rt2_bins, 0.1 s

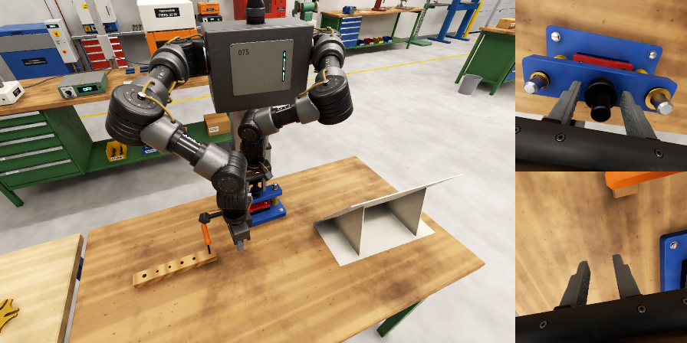R 520 -190 982, 0 0 -100, -99 -11 0, 32. L 313 -80 983, 0 0 -100, 6 -100 0, 53. Base. Camera 946 -233 1624, -74 19 -64, 26 97 -1

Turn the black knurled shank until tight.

0 128 128 128 128 128 128 182 128 129 128 128 128 169 132 128 128 128
